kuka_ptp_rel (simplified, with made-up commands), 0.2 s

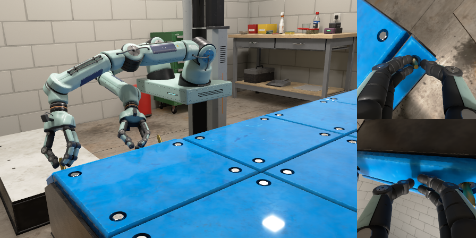R joints -3 104 60 82 46 -39 138, 573 415 37, 36 75 -56, -93 29 -22, 6, tips 0 -16 177, 15 11 175, -15 14 178. L joints -6 88 -62 28 -4 65 112, 865 415 47, 22 49 -84, 69 -69 -22, 17, tips 0 20 177, 15 -19 178, -15 -19 178. Torso joints 300. Camera 1140 1493 483, -57 -78 -28, -80 59 -3

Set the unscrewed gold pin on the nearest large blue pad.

R: PTP_REL {A1 -0.01, A2 -0.10, A3 0.02, A4 0.06, A5 0.13, A6 -0.04, A7 0.00}
R: GRIP(27.7)
L: PTP_REL {A1 0.13, A2 -0.78, A3 3.42, A4 0.51, A5 -3.89, A6 -0.47, A7 -17.47}
L: GRIP(16.9)
SET_torso({t1 -1.0})
